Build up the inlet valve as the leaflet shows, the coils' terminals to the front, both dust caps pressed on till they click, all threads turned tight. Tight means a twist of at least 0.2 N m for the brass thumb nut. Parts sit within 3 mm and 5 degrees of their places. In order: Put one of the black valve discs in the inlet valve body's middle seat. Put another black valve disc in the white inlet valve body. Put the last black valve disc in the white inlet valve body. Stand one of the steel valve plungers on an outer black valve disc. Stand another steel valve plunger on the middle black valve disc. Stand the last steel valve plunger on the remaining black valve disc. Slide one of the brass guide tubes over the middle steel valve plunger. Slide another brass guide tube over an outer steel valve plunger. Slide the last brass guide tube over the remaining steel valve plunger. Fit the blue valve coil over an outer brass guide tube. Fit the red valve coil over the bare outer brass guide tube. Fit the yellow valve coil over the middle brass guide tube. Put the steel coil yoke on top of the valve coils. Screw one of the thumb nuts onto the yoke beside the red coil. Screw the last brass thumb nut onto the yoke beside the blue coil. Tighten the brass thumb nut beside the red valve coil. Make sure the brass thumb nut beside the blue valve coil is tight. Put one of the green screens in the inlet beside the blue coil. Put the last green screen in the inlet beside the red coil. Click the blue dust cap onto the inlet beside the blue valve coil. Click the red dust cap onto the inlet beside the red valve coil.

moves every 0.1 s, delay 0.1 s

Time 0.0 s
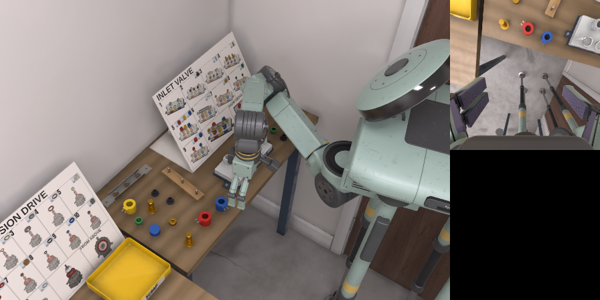C548 R518794477500600500535500594120e534772557

hold
B503503500
B509511500
B516521500
B521528500
B521527500
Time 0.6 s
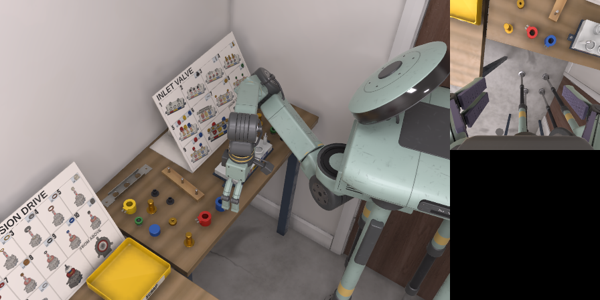C548 R512793473500600500535500594120e529772554

B516520500
B508510500
hold
hold
hold
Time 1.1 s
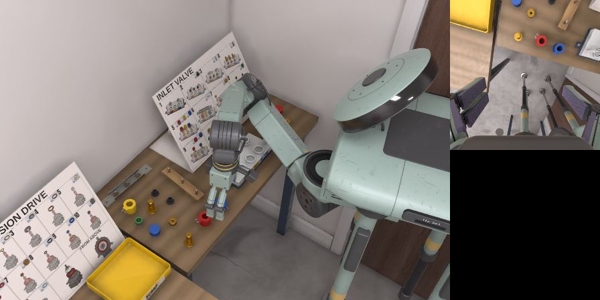C548 R504794468500600500535500594120e520772548

hold
hold
R496505504500501500460e509497505
R490511509500502500460e518494511
R482520517500503500460e528493516
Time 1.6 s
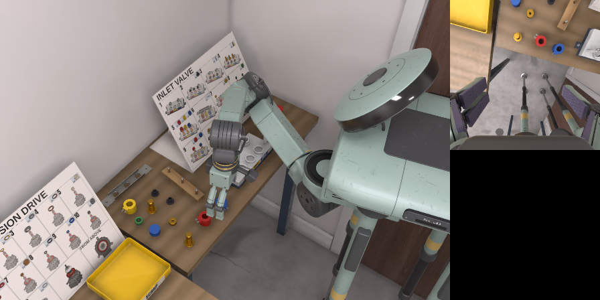C548 R503795470500600500536500593116e521772549

R477526522500504500460e531494517
R472531527500505500460e528499516
R470531528500505501460e517510514
R470533529500505501460e511517513
R470533528500505501460e513508509
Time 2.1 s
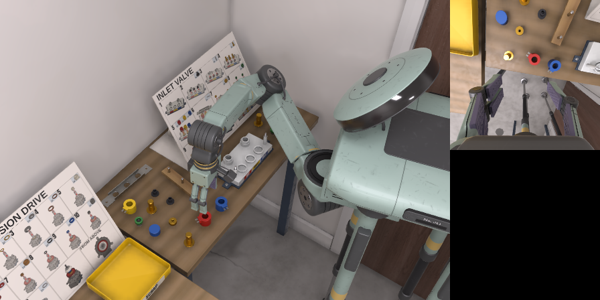C548 R490809482501600500543500590073e534771556

R469534529500505501460e512505507
R470533529500505501468e507511507
R469534529500505501500
R470533529500505501500
R471532528500505501500
